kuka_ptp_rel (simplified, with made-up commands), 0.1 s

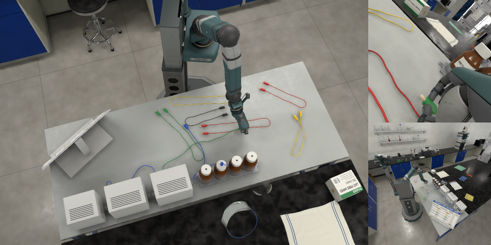R joints 62 42 124 -23 1, 304 -421 28, 1 2 -100, 45 -89 -1, 3, tips 18 34 106, 18 59 108, 7 45 63. Torso joints 661. Base. Camera 120 -1260 1943, -6 41 -91, 100 9 -3

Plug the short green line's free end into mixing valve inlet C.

PTP_REL {A1 0.53, A2 -1.11, A3 -0.49, A4 3.54, A5 4.31}
GRIP(0.0)
